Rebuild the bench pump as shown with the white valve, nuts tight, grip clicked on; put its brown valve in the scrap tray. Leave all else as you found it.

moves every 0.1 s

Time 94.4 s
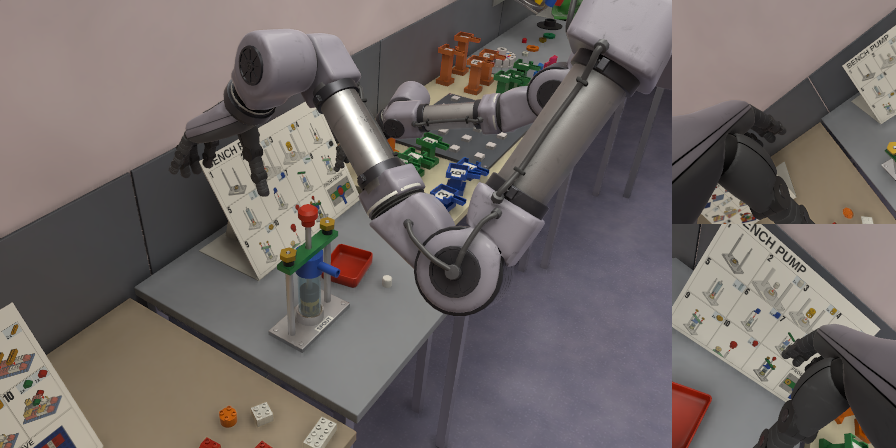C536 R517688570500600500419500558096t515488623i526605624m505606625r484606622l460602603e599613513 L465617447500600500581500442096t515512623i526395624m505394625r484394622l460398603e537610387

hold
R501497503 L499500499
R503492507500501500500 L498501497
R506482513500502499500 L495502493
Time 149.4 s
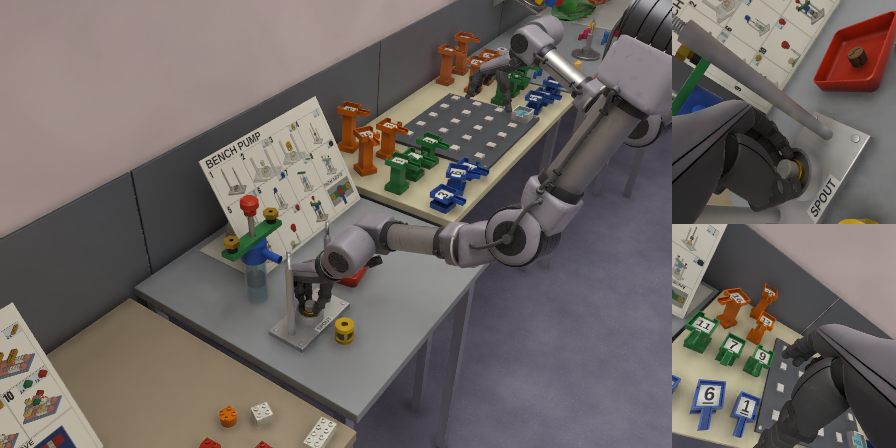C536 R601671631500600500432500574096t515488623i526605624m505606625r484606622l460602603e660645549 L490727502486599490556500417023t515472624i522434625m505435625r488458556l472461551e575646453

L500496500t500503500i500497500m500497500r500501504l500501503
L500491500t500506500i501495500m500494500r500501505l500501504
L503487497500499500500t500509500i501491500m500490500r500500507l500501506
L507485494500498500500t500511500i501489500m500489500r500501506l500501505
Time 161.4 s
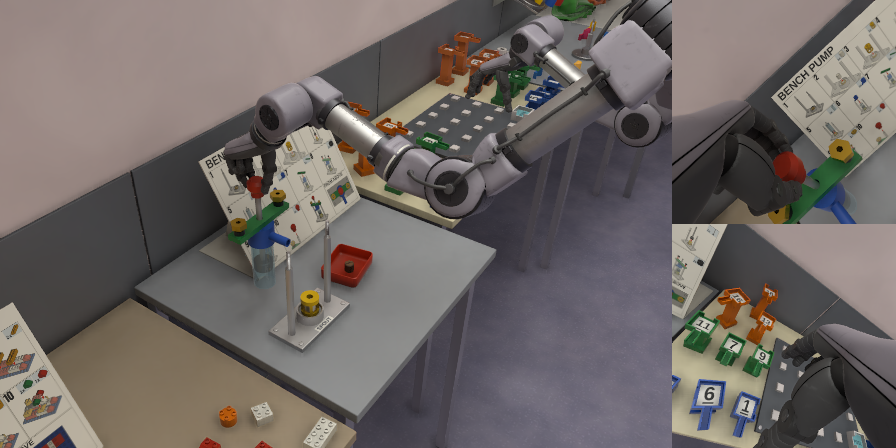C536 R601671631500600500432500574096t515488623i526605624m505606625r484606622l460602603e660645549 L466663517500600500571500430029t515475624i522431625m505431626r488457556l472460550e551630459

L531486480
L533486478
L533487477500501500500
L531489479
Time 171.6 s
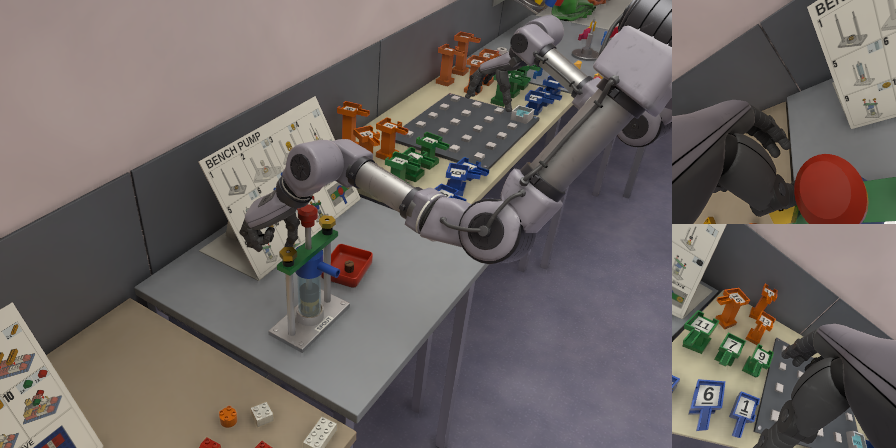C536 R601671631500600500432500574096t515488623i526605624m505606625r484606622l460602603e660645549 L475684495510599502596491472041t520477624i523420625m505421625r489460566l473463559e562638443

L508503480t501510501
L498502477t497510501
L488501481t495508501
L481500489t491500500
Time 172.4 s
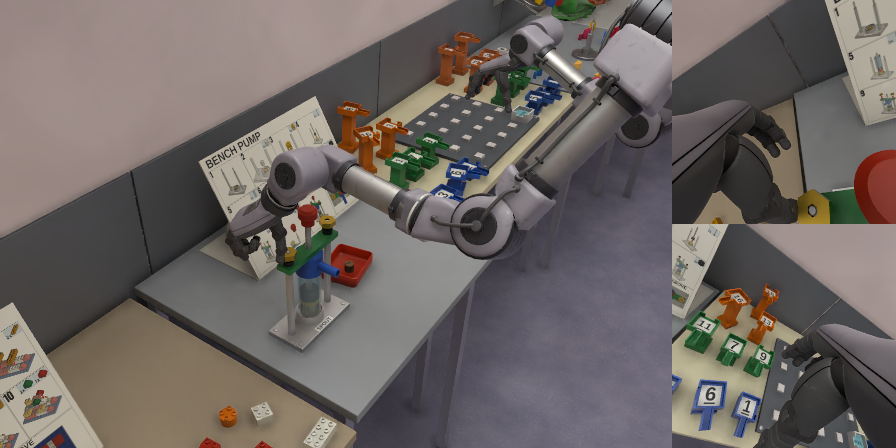C536 R600671630500600500432500574096t515488623i526605624m505606625r484606622l460602603e660645549 L468684490510599501596491472051t505487623i523420625m505421625r489460566l473463559e558635442

L512500520t508491500
L520502514t510498501
L522504500t508504501
L519504488t505508501
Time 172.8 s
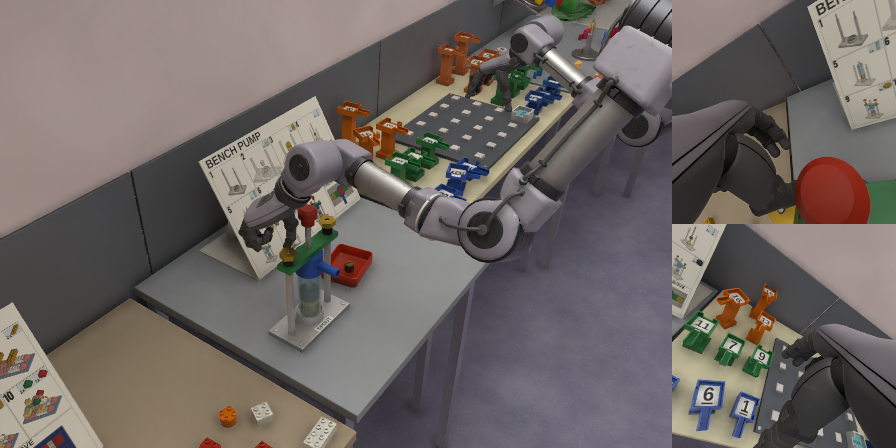C536 R601671631500600500432500574096t515488623i526605624m505606625r484606622l460602603e660645549 L475684495510599502596491472040t519476624i523420625m505421625r489460566l473463559e562638444

L510503481t501510501
L500502478t497511501
L490501480t494509501
L483500485
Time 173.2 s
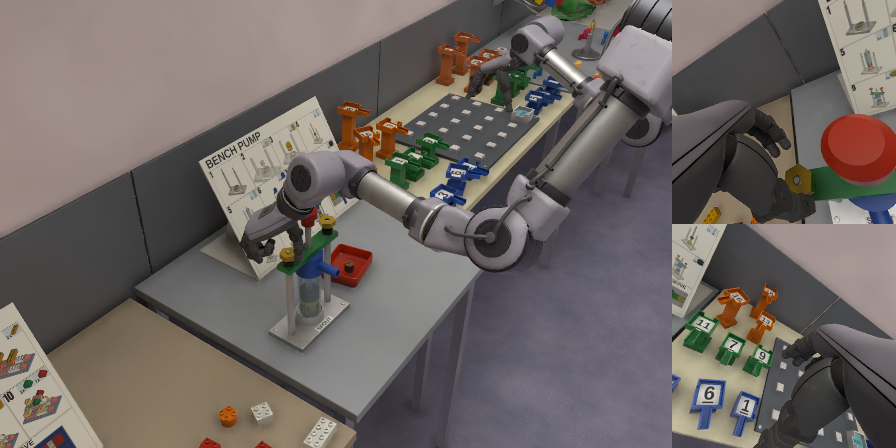C536 R601671631500600500432500574096t515488623i526605624m505606625r484606622l460602603e660645549 L474685487511599502596490473058t520494625i523420625m505421625r489460566l473463559e562637436

L480499498t493496500
L483499510t494493499
L491499519t497490499
L500499523t502489500
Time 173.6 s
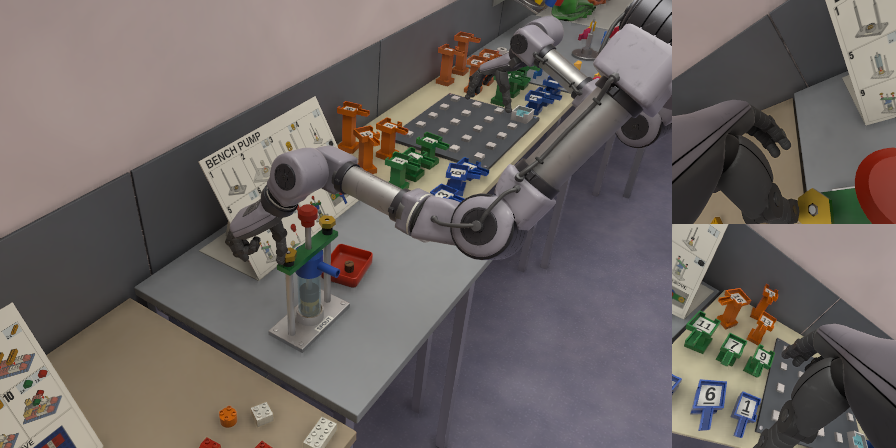C536 R600671631500600500432500574096t515488623i526605624m505606625r484606622l460602603e660645549 L468684490510599501596491472052t506488623i523420625m505421625r489460566l473463559e558635442

L510500521t507492500
L519502515t510497501
L522504503t509504501
L520504490t506508502
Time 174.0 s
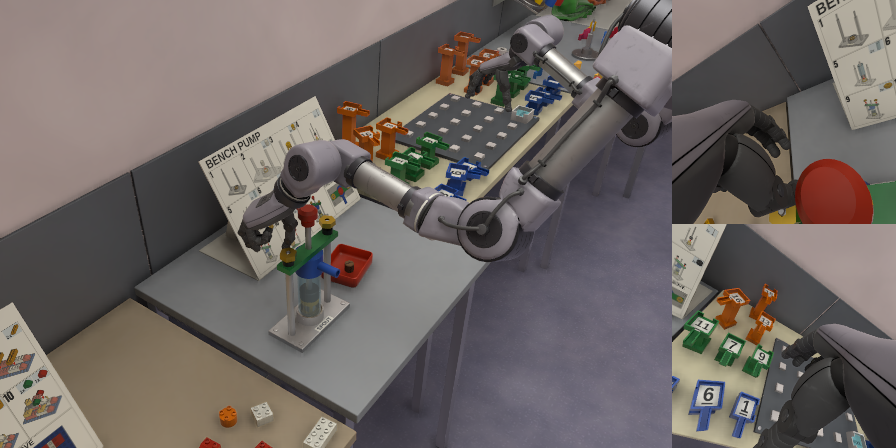C536 R601671631500600500432500574096t515488623i526605624m505606625r484606622l460602603e660645549 L474684495510599502596491472039t518474623i523420625m505421625r489460566l473463559e562638444

L512503482t502511502
L504503477t498515502
L503504477t494518502
L507504479t487519501
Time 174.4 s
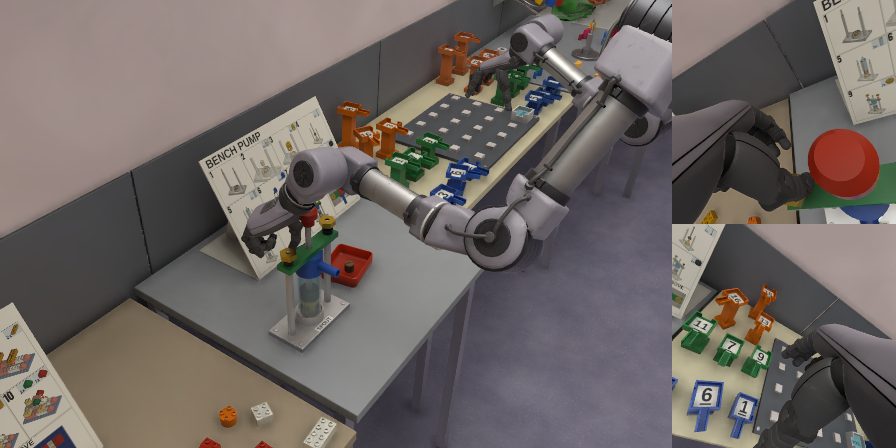C536 R601671632500600500432500574096t515488623i526605624m505606625r484606622l460602603e660645549 L476684491510599504596492473039t532475623i523420625m505421625r489460566l473463559e563637436

L508503482t481521501
L507504484t478524500
Lt475526500
Lt473528499
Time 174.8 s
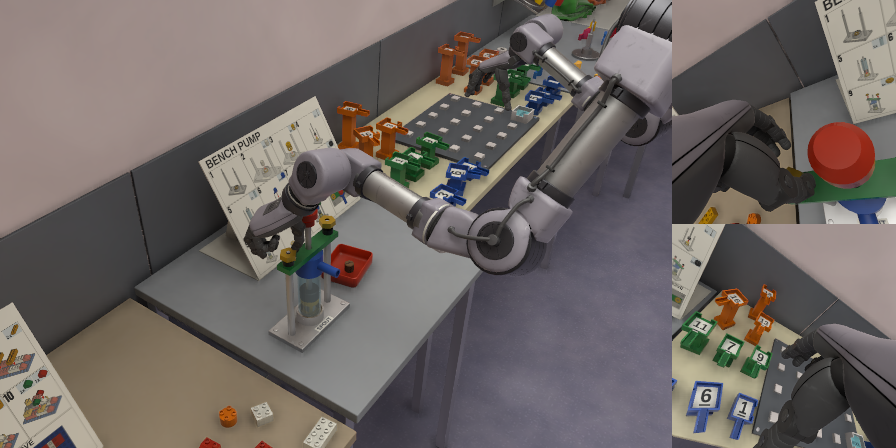C536 R601670632500600501432500574096t515488623i526605624m505606625r484606622l460602603e660645549 L477683490510599504596492474044t530480624i523420625m505421625r489460566l473463559e564637434

Lt471529498
L498499501t487507498
L491492529t505489501
L494492535t510485502
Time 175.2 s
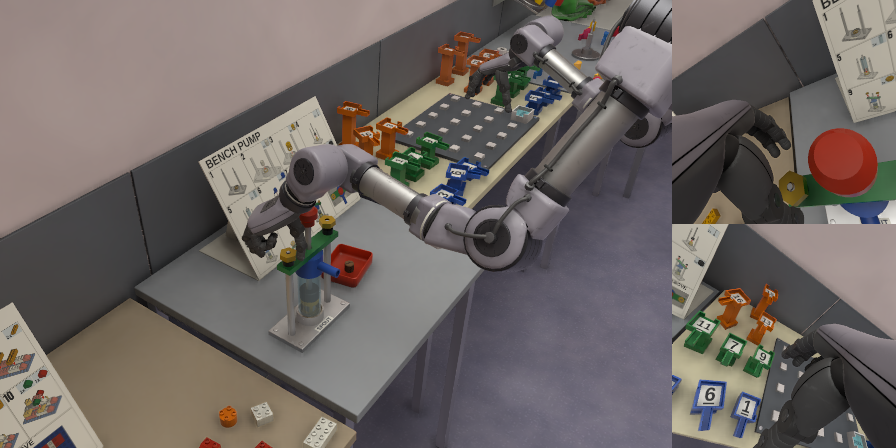C536 R601671631500600500432500574096t515488623i526605624m505606625r484606622l460602603e660645549 L475683493510599502596491473060t509496623i523420625m505421625r489460566l473463559e563638438

L502496522t508488501
L504499509t506490500
L502500504t502496500
hold
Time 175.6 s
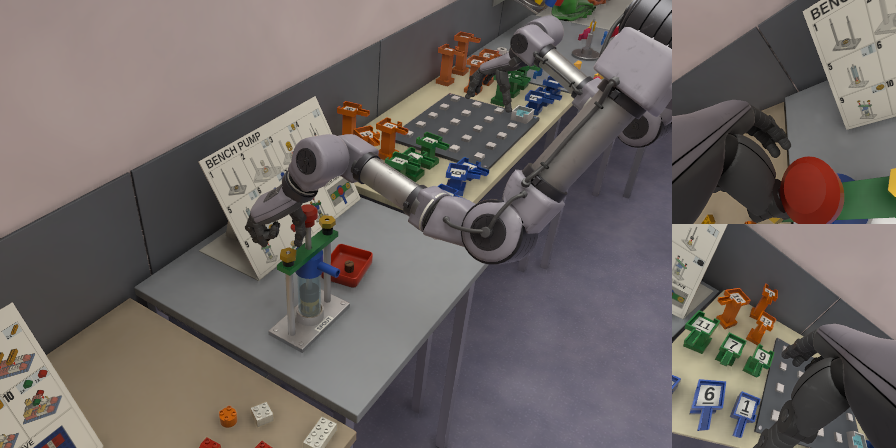C536 R601671631500600500432500574096t515488623i526605624m505606625r484606622l460602603e660645549 L477682497510599502596491472050t515485624i523420625m505421625r489460566l473463559e563639445

hold
L501500498
L505501493
L509503487
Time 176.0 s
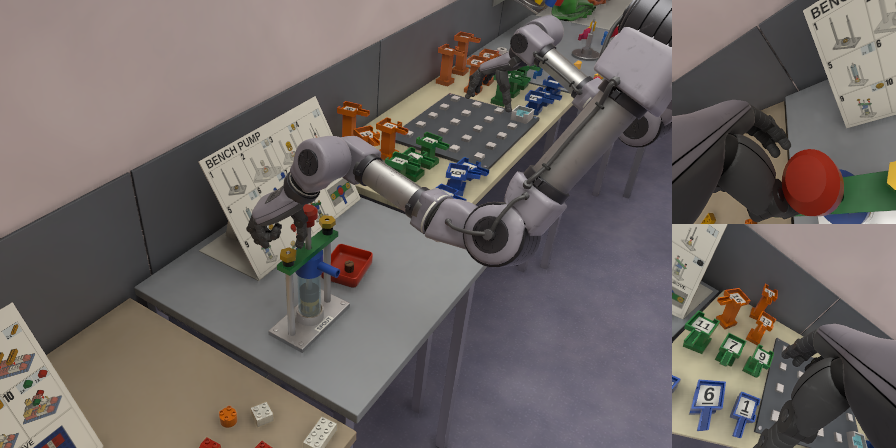C536 R601671631500600500432500574096t515488623i526605624m505606625r484606622l460602603e660645549 L478682495510599502596491472049t515485624i523420625m505421625r489460566l473463559e564639443

L508505483
L504504481
L498503481
L494503482
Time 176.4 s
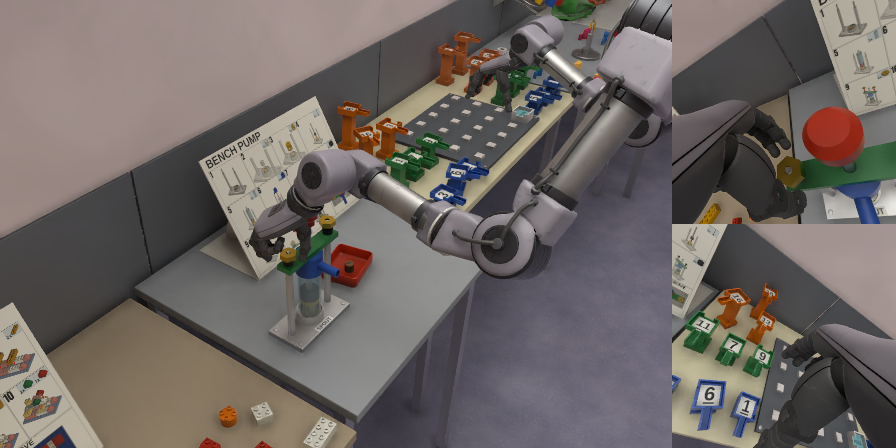C536 R601671631500600500432500574096t515488623i526605624m505606625r484606622l460602603e660645549 L479684487510599502596491472049t515485624i523420625m505421625r489460566l473463559e565638433

L495502489
hold
hold
hold
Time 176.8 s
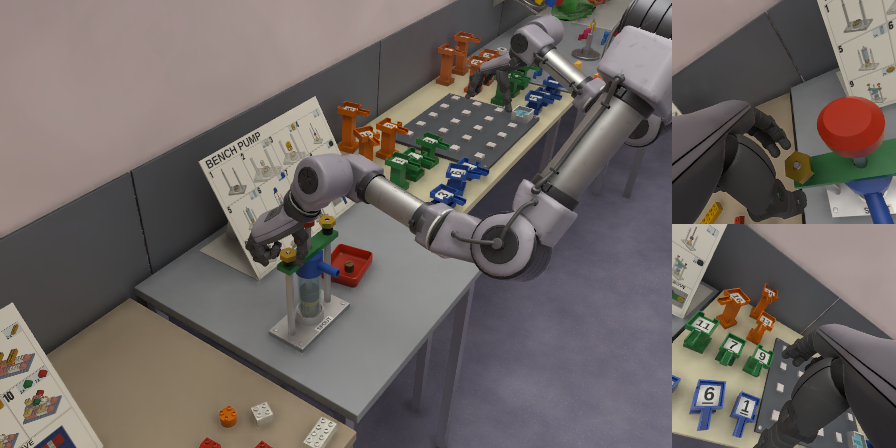C536 R601671631500600500432500574096t515488623i526605624m505606625r484606622l460602603e660645549 L478684486510599502596491472049t515485624i523420625m505421625r489460566l473463559e564636431

L504499505506500500500t500499500i500502500m500501500
L509497509512500500500t500496500i500505500m500505500
L507498506509499500500
Lt500496500i500505500m500505500
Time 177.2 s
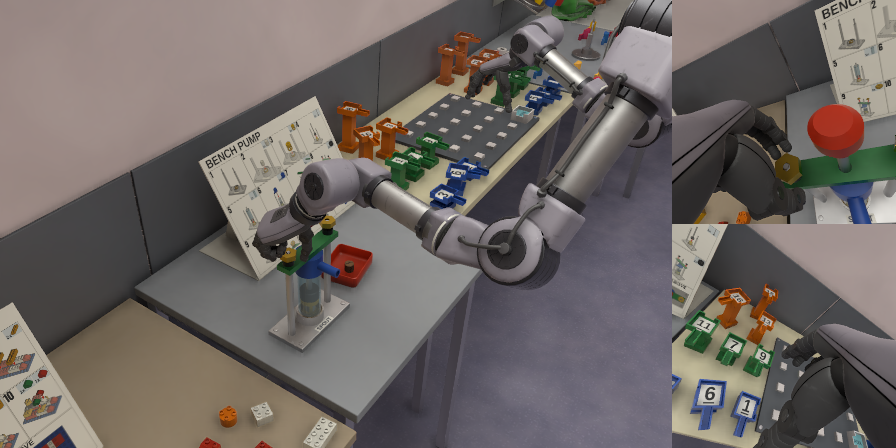C536 R601671631500600500432500574096t515488623i526605624m505606625r484606622l460602603e660645549 L480684489510599513596494472042t515482624i523425625m505425625r489460566l473463559e565635427

L500499501501500500500t500496500i500505500m500505500
Li500505500
Lt500497500i500505500m500504500
Lt500497500i500505500m500504500
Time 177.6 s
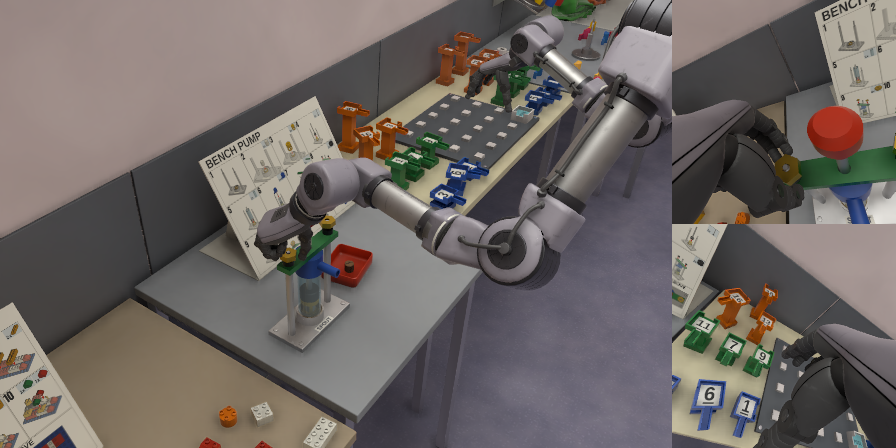C536 R601671631500600500432500574096t515488623i526605624m505606625r484606622l460602603e660645549 L480683489510599514596494472033t515479624i523430625m505430625r489460566l473463559e565635426

Lt500497500i500505500m500504500
Lt500496500i500501500m500504500
Li500499500m500504500
Lt500496500m500505500
Lt500496500m500499500
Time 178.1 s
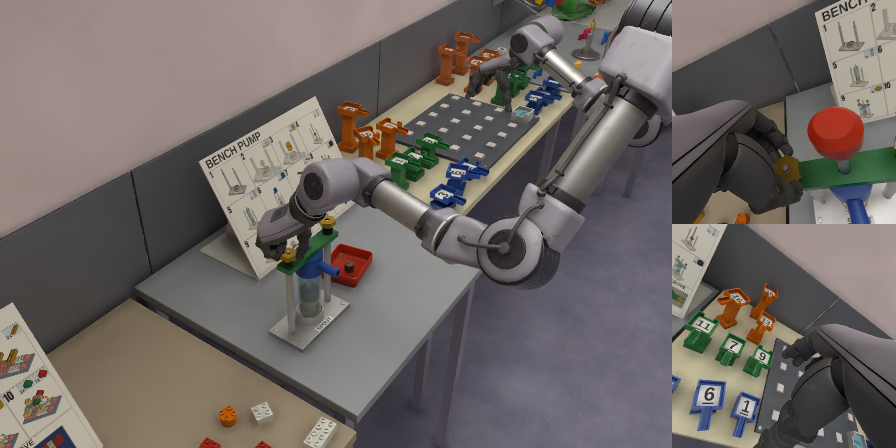C536 R601671631500600500432500574096t515488623i526605624m505606625r484606622l460602603e660645549 L480683489510599514596494472027t515474624i522431626m505434626r489460566l473463559e565635426

Lt500501500i500501500m500501500
Lt501482495i499510497m500510496r500500499l500500499
Lt503466486i498520494m500520492r500500497l500500497
L500501500500504500500t503470489i499516495m500517493
L500500500500512500500t504467486i499517495m500519492r500500497
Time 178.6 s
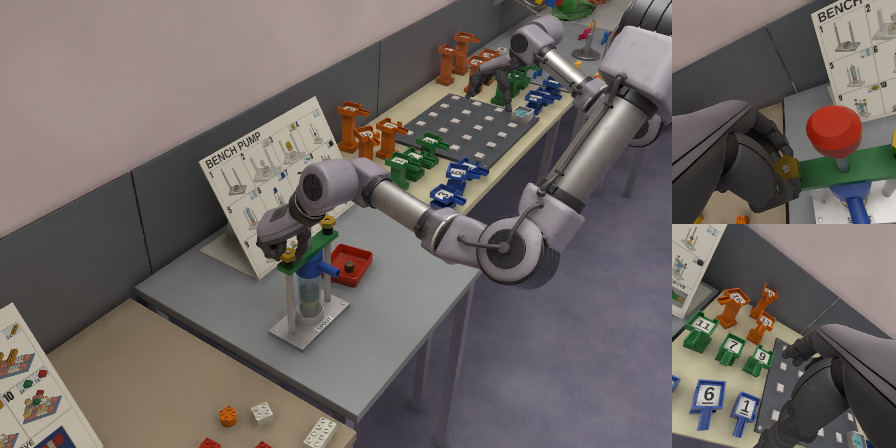C536 R601671631500600500432500574096t515488623i526605624m505606625r484606622l460602603e660645549 L480684489511599513594494467022t516472624i522434625m505435625r489460563l473463557e565635426

L500500500500518500500r500500497l500500498
L500500500500520500500t503465484i499517494m500519491l500500498
L500500501501520499500t502461481i498520493m500521490r500500497l500500498
L500500501501520499500t501457477i498522491m500522488r500499497l500500498
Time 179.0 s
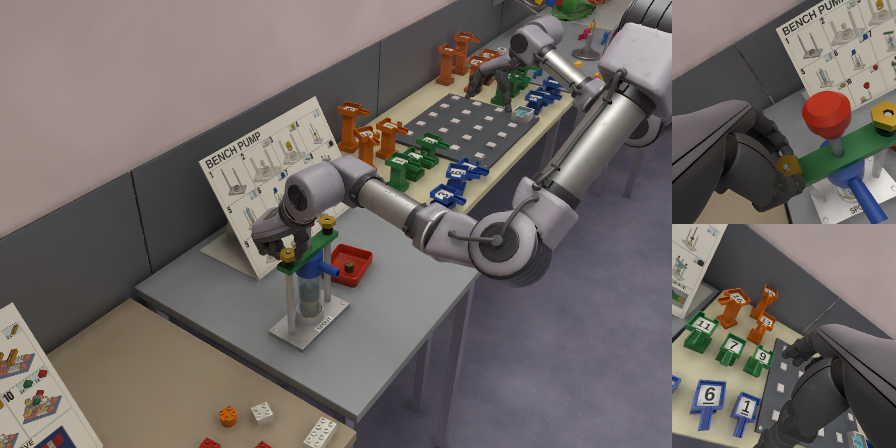C536 R601671631500600500432500574096t515488623i526605624m505606625r484606622l460602603e660645549 L480684488514599510581494442020t521471624i522434625m505437625r489460560l473463555e561631423

L500500502500520500500t499456475i498523491m500523488l500499498
L500499502500521500500r500499498l500499498
L501499502500518499500m500521489r500499498l500499498
L500500501500495500500
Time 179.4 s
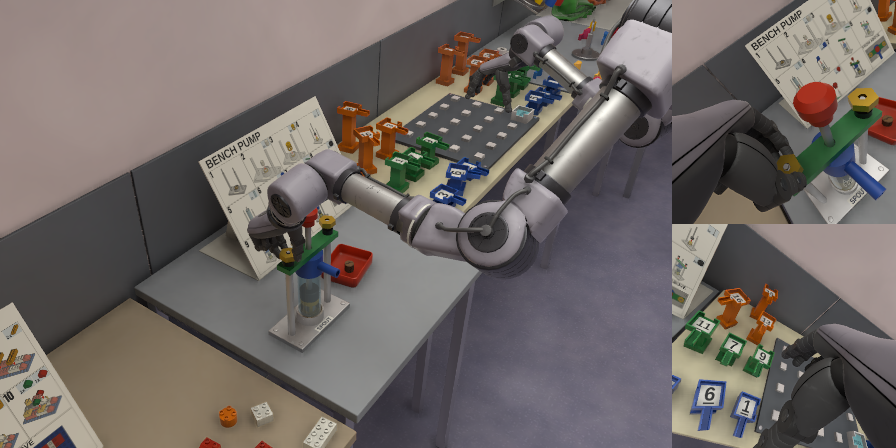C536 R601671631500600500432500574096t515488623i526605624m505606625r484606622l460602603e660645549 L480684488516599506566494425019t523470623i522435624m505438624r488459557l473462552e557628425

Lt495456475r500499499l500499499
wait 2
L500500500500501500500
Lt496467485i499515495m500516493r500499500l500499500
Lt498490497i500505499m500505498r500499500
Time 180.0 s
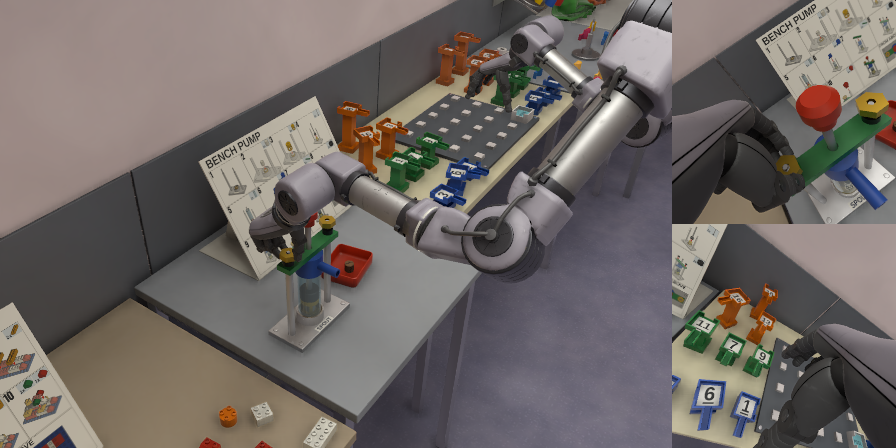C536 R601671631500600500432500574096t515488623i526605624m505606625r484606622l460602603e660645549 L480684489515599507572494431020t521471624i522435625m505437624r488457556l472460551e559629424

L500499500t500501500i500499500m500500501r500501500l500501500
Lm500499500r500501500l500501500
L500499500t499500500
Lt499500500i500499500m500499499
Lt499502500i500497500m500497500
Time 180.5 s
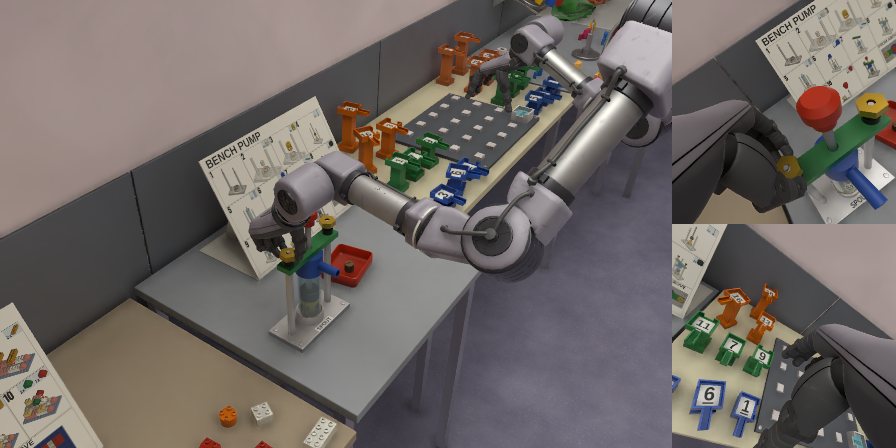C536 R601671631500600500432500574096t515488623i526605624m505606625r484606622l460602603e660645549 L480683489515599507572494431025t521474624i522433625m505434625r488458556l473461551e558629424

L500499500t497508500i501492500m500493500r500501503l500501503
L500495500t495512499i501489500m500488500r500501505l500501505
L500491501t495512500i501488500m500488500r500500506l500500506
L497487504t497506500i501493500m500493500r500501506l500500505
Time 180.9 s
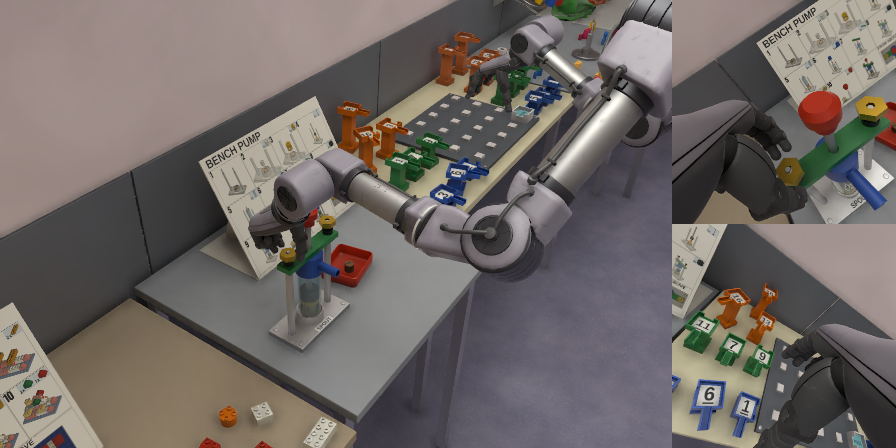C536 R601671631500600500432500574096t515488623i526605624m505606625r484606622l460602603e660645549 L480681489515599507572494431046t517484624i523422625m505423625r489459561l473462556e558628423

L494483509499501501500r500501505
L489480519498503502500i500501501m500500501
L486479530497505502500
L487483538496506503500t499500500r500500501l500500501
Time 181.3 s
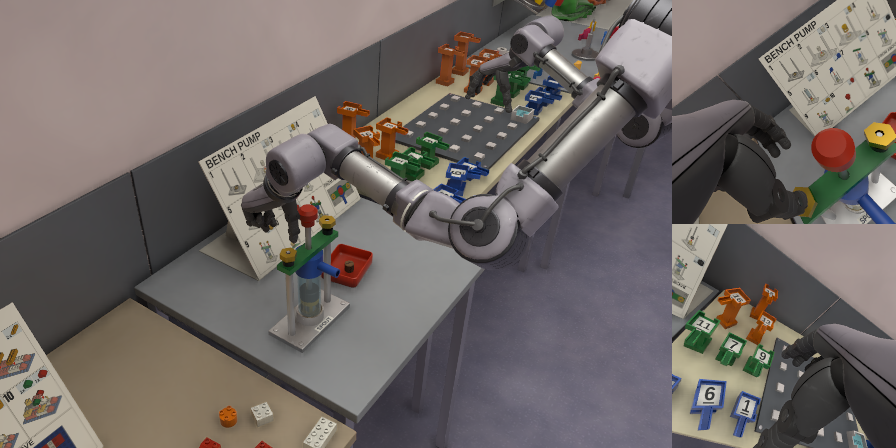C536 R601671631500600500432500574096t515488623i526605624m505606625r484606622l460602603e660645549 L476673496513599504569494428051t516486624i523420626m505421625r489460565l473462559e554629432

L492488542495507504500i500501500
L502496541495507504500
L510503539495507504500
L521512535495506504500
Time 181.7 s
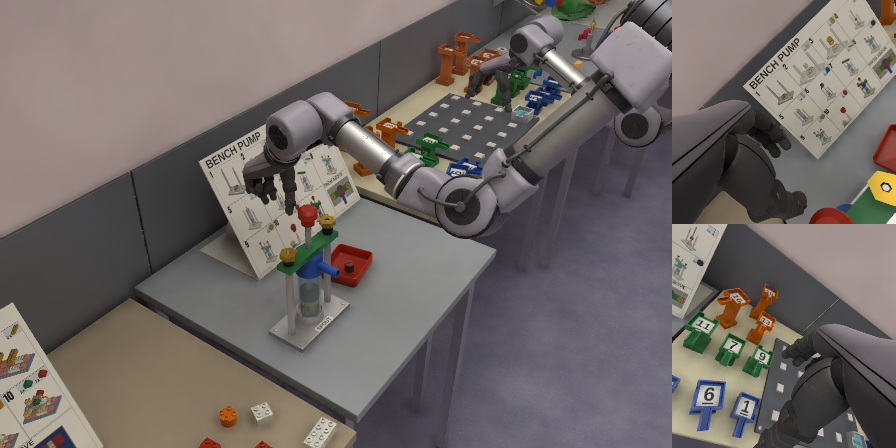C536 R601671631500600500432500574096t515488623i526605624m505606625r484606622l460602603e660645549 L476671514507600496562492422050t515486624i523421626m505421626r489460566l473462560e554633454

L529518532495506504500
L531522525496505503500
L528523519498504502500
L518519510499502501500
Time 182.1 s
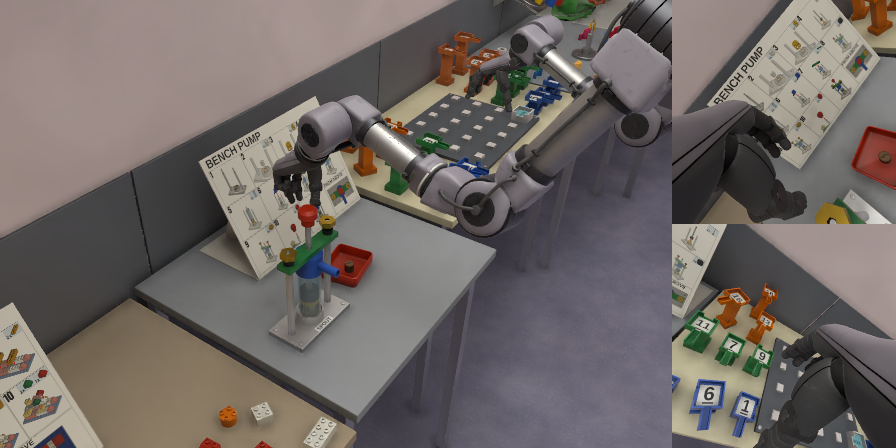C536 R601671631500600500432500574096t515488623i526605624m505606625r484606622l460602603e660645549 L488680525502599490556491418050t515486624i523421626m505421626r489460566l473462560e565640464

L508513504
L502507501
hold
hold
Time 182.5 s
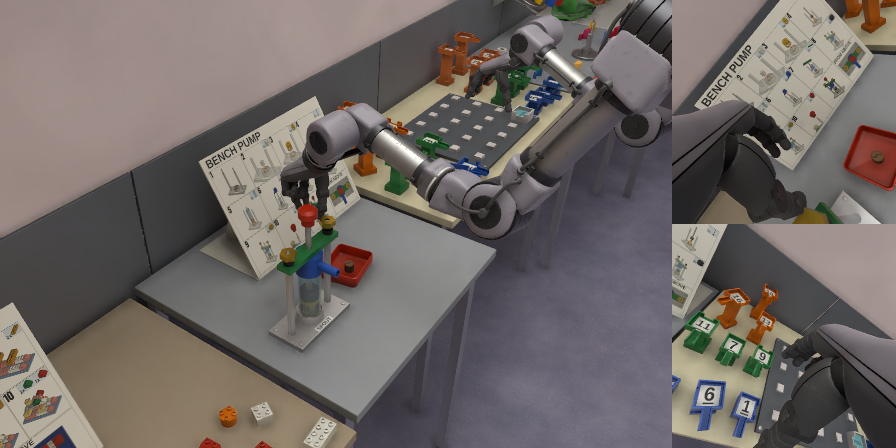C536 R601671631500600500432500574096t515488623i526605624m505606625r484606622l460602603e660645549 L490683526502599490556491417050t515486624i523421626m505421626r489460566l473462560e567642465

hold
L511501498t501500501
L521501495
L523502490
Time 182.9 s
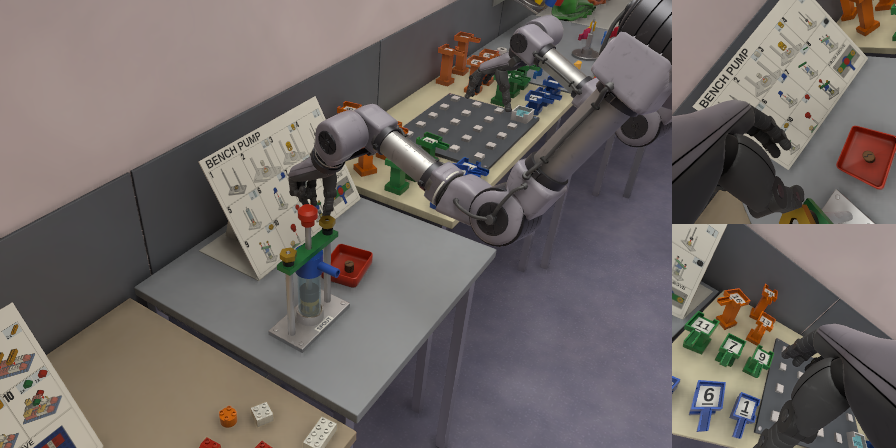C536 R601671631500600500432500574096t515488623i526605624m505606625r484606622l460602603e660645549 L495683525502600490556491417043t516479624i523421626m505421626r489460566l473462560e570643463

L517503484499500500500t501507501
L505502480t499509501
L494500479t497509500
L485499484
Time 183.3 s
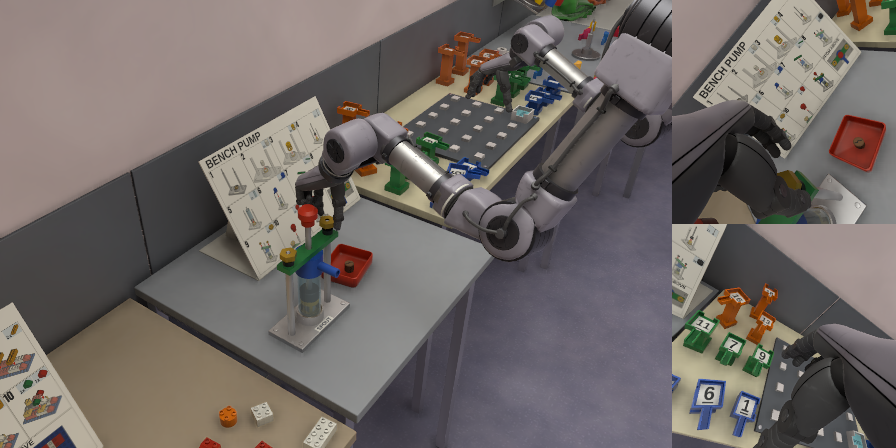C536 R601671631500600500432500574096t515488623i526605624m505606625r484606622l460602603e660645549 L497684518502599489556490418053t518489625i523421626m505421626r489460566l473462560e573645455

L480499492t495503499
L480499503t495499499
L485499512
L494500518t499496500
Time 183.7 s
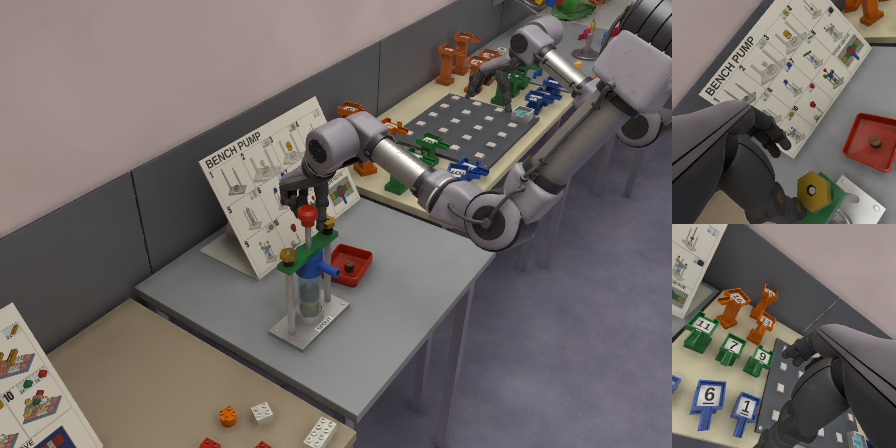C536 R601671631500600500432500574096t515488623i526605624m505606625r484606622l460602603e660645549 L490684519502599489555490417056t511492624i523421626m505421626r489460566l473462560e567642457

L504500519t501494500
L513500516t504493501
L521501510t508494501
L524502500t511499501
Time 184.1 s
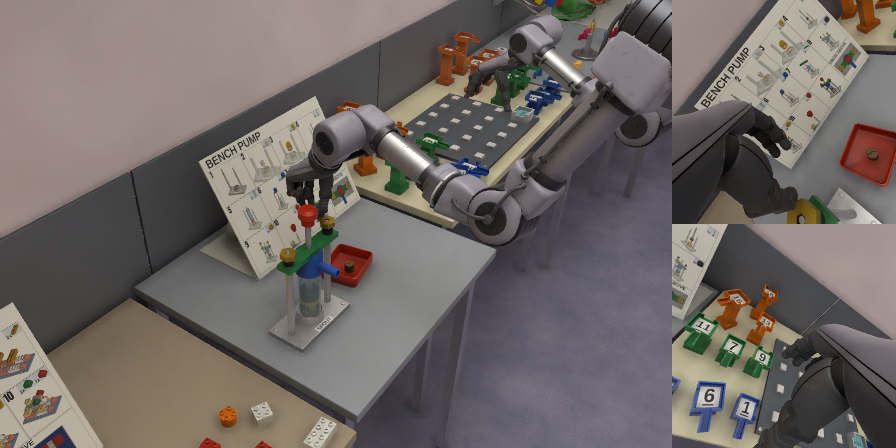C536 R600671631500600500432500574096t515488623i526605624m505606625r484606622l460602603e660645549 L494683525501599490555491417041t511477624i523421626m505421626r489460566l473462560e570643462

L521504489t510506501
L510504480t506510501
L499502478t502511501
L488500482t498510500
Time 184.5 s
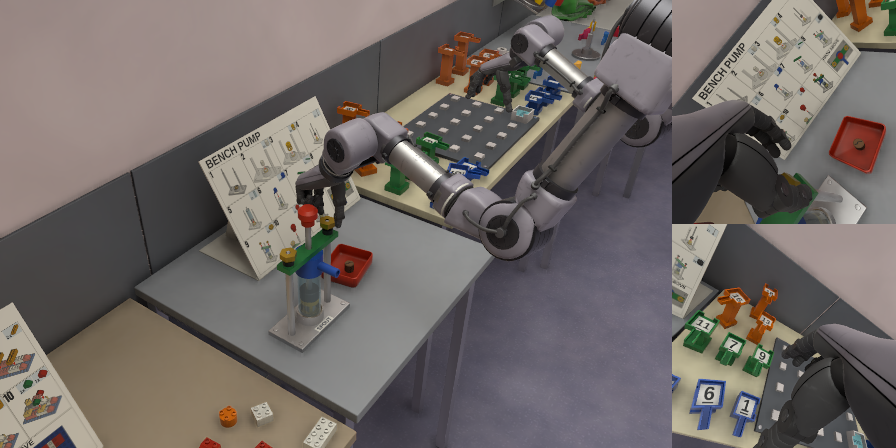C536 R601671631500600500432500574096t515488623i526605624m505606625r484606622l460602603e660645549 L497684518502599489556490417049t522485625i523421626m505421626r489460566l473462560e573645456

L481500489t495508500
L479499500t494503500
L483499510t494498500
L492499517t495494500
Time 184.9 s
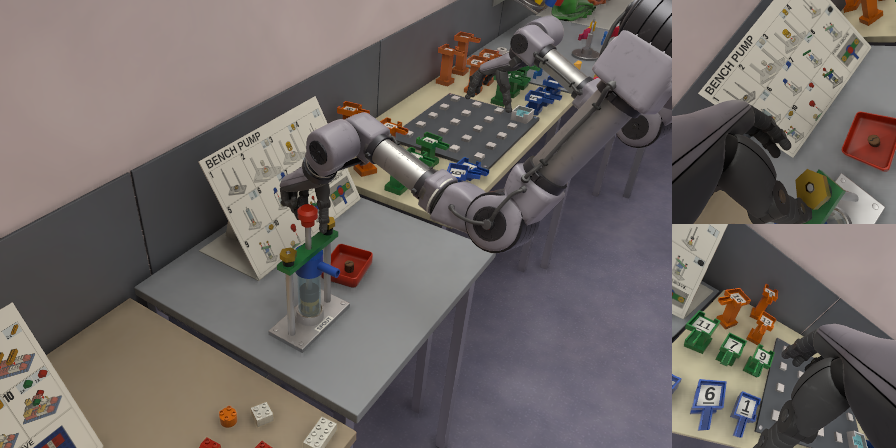C536 R601671631500600500432500574096t515488623i526605624m505606625r484606622l460602603e660645549 L490684519502599489556490417059t514495624i523421626m505421626r489460566l473462560e567642457

L501499520t497491500
L512500518t502489500
L520500513t506489500
L524503502t511494501
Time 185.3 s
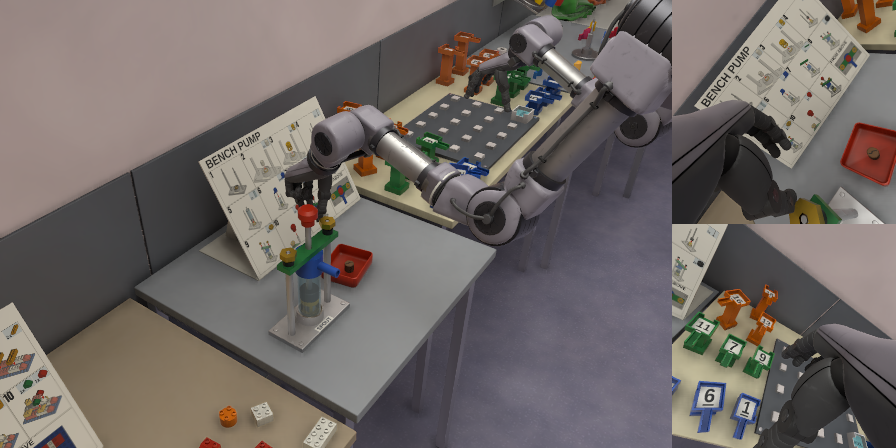C536 R600671631500600500432500574096t515488623i526605624m505606625r484606622l460602603e660645549 L493683525501599490555491417042t509478623i523421626m505421626r489460566l473462560e569643463

L523504492t511502501
L513504482t508507501
L501503478t504510501
L490501480t499511501
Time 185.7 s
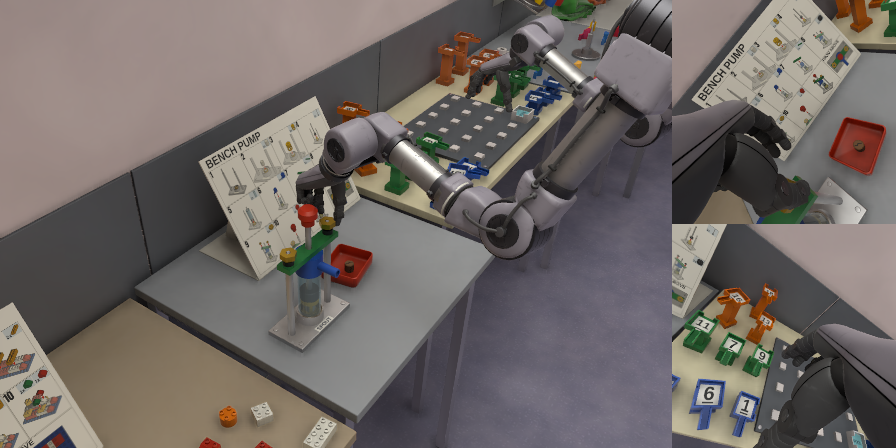C536 R601671631500600500432500574096t515488623i526605624m505606625r484606622l460602603e660645549 L498684519502599490556490417045t524481624i523421626m505421626r489460566l473462560e573645456

L483501486t495511501
L479500496t495506501
L481499507t494500500
L489499516t493495500
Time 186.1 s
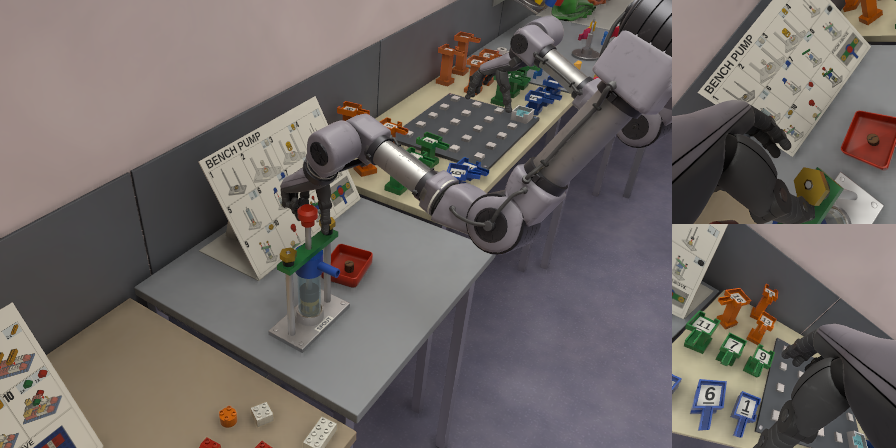C536 R601671631500600500432500574096t515488623i526605624m505606625r484606622l460602603e660645549 L490684518502599489556490417060t517496625i523421626m505421626r489460566l473462560e568642456

L499499520t494491500
L510499519t499488500
L518500515t504488500
L523502505t510491500
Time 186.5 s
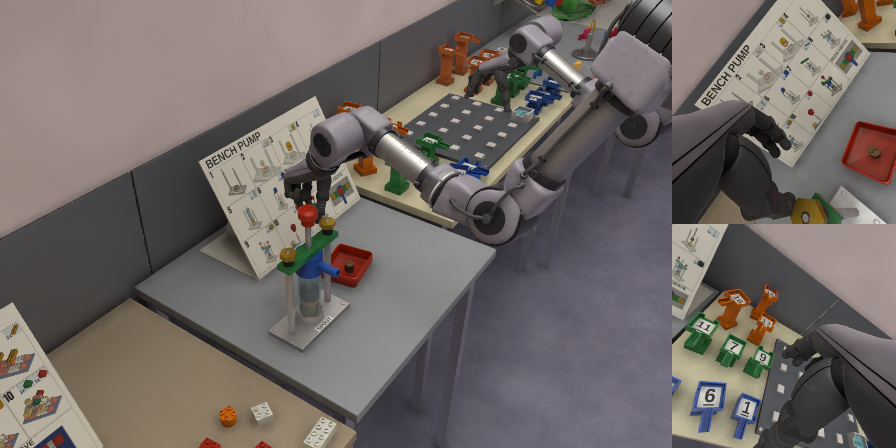C536 R600671631500600500432500574096t515488623i526605624m505606625r484606622l460602603e660645549 L493683525501599490555491417043t506479623i523421626m505421626r489460566l473462560e569643462

L524504495
L516504484t510506501
L505503478t506510502
L493502478t501513502
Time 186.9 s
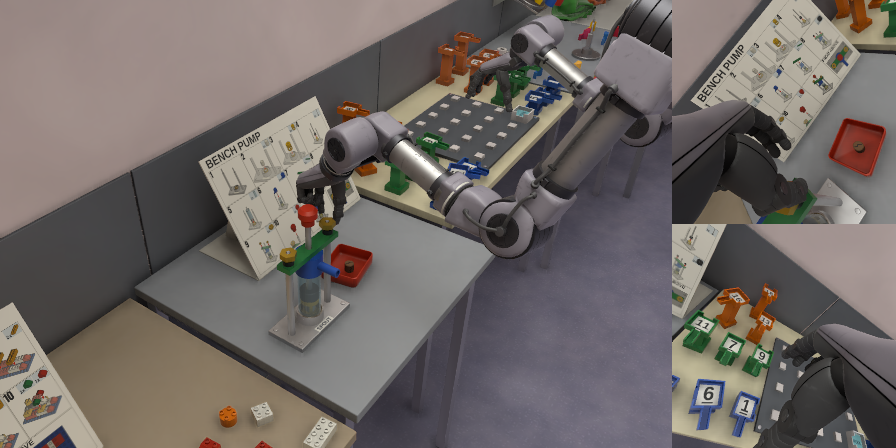C536 R601671631500600500432500574096t515488623i526605624m505606625r484606622l460602603e660645549 L498684520502599490555491417042t524478624i523421626m505421626r489460566l473462560e573645457

L484501483t496513501
L479501493t495510501
L479499504t494502500
L488499515t493497500
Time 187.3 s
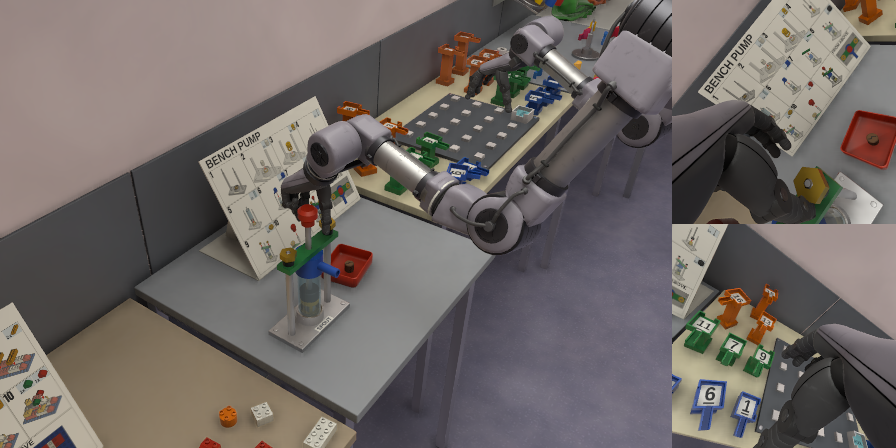C536 R601671631500600500432500574096t515488623i526605624m505606625r484606622l460602603e660645549 L490685518502599489556490418060t518496625i523421626m505421626r489460566l473462560e568642456

L497500519t493492500
L507499520t497489500
L516499517t503487500
L522501508t509489500
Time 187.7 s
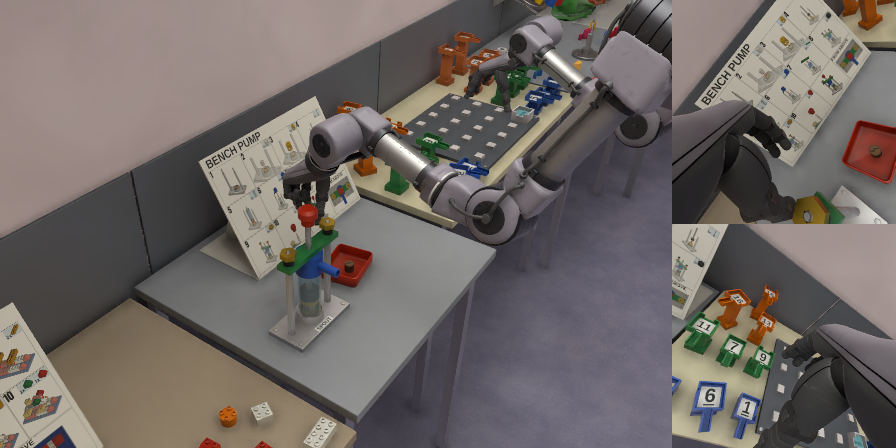C536 R600671631500600500432500574096t515488623i526605624m505606625r484606622l460602603e660645549 L492683524500599489555491417045t504481623i523421626m505421626r489460566l473462560e569643462

L525504498t511495501
L519504486t511504501
L508504478t507509501
L495503478t503513502
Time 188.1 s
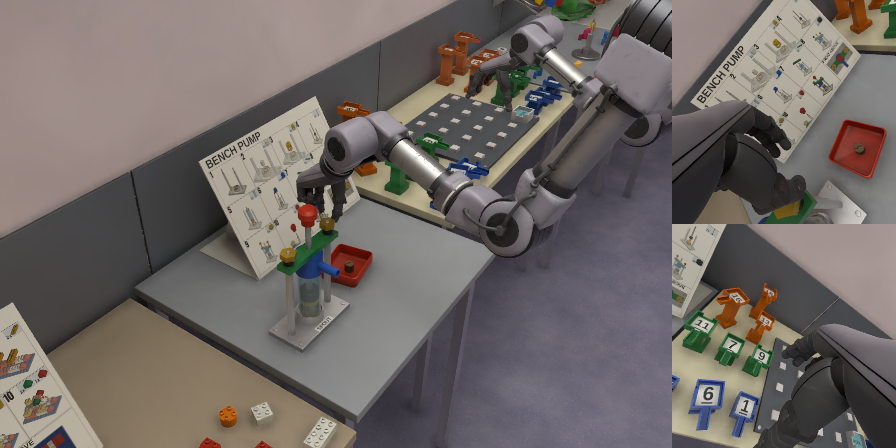C536 R601671631500600500432500574096t515488623i526605624m505606625r484606622l460602603e660645549 L498684521501599490555491417037t523473623i523421626m505421626r489460566l473462560e573645457

L488502479t497516502
L489502479t495518502
L494502479t489519502
L496502482t484521502
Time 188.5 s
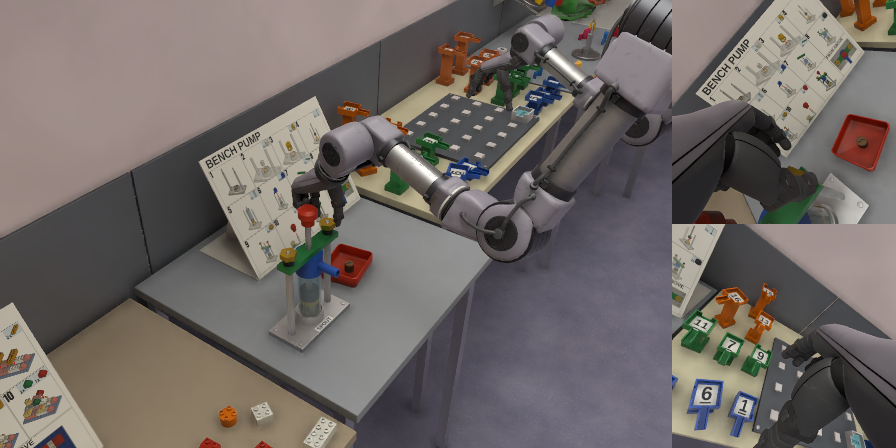C536 R601671632500600500432500574096t515488623i526605624m505606625r484606622l460602603e660645549 L496684516502599490556491418046t532482624i523421626m505421626r489460566l473462560e571644452

L496502486t479522501
Lt487504499
Lt496493500
Lt501490500
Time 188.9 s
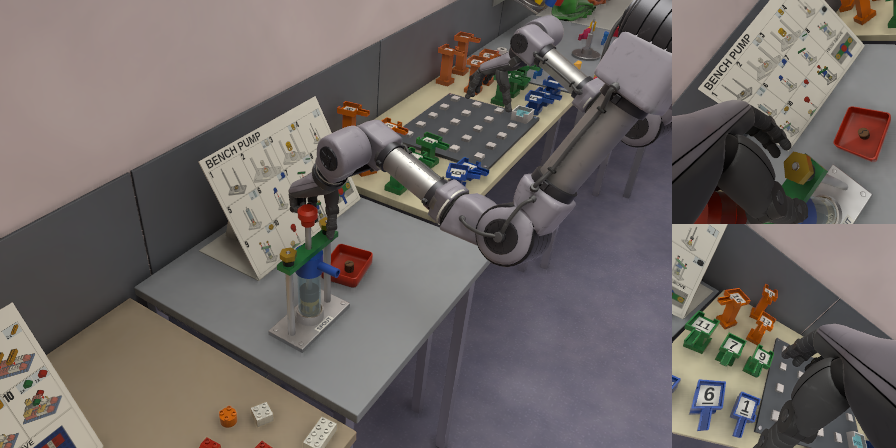C536 R601671631500600500432500574096t515488623i526605624m505606625r484606622l460602603e660645549 L495685513501599489556490418055t513491624i523421626m505421626r489460566l473462560e570644450

hold
hold
hold
hold
hold
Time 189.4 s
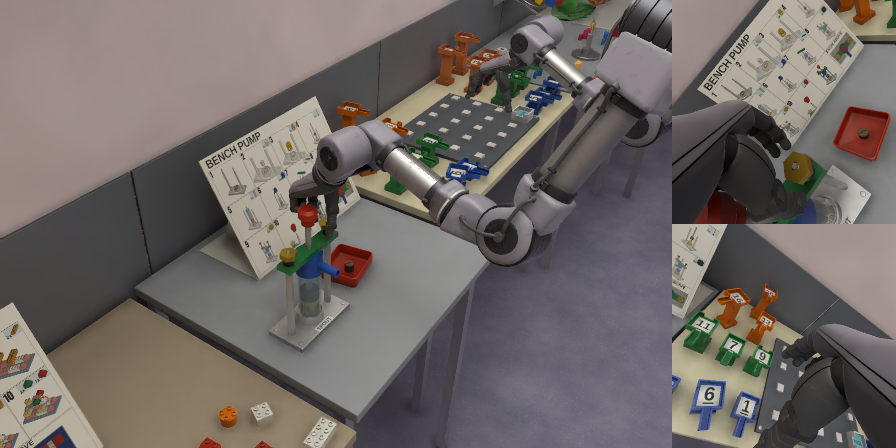C536 R601671631500600500432500574096t515488623i526605624m505606625r484606622l460602603e660645549 L495685513501599489556490417050t515486624i523421626m505421626r489460566l473462560e570644450

L508498502497505498500t500497500i500504500m500504500
L514496504493510497500t500496500i500505500m500506500
L511497504491511497500t500496500i499506500
L504499503491511497500t500496500i499506500m500506500
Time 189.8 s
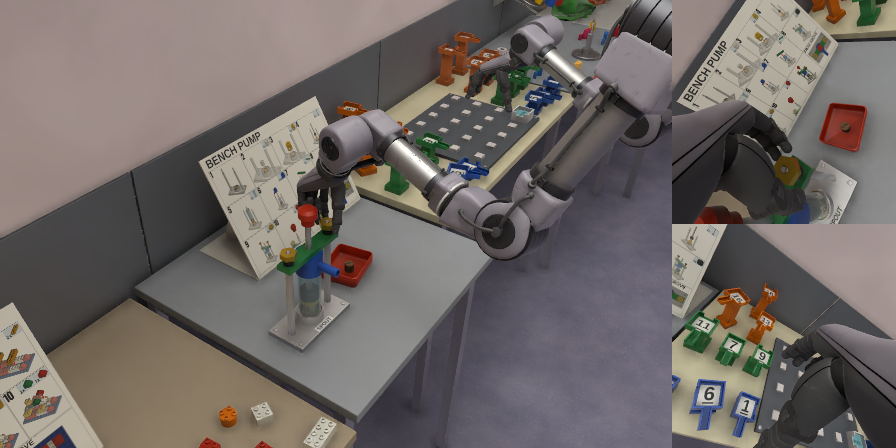C536 R601671631500600500432500574096t515488623i526605624m505606625r484606622l460602603e660645549 L499684514503598479544480412041t515482624i523426626m505426626r489460566l473462560e570644454

L500500501495507497500t500496500i499506500m500506500
Lt500496500i499506500m500506500
Lt500496500i499506500m500506500
Lt500496500i499506500m500506500
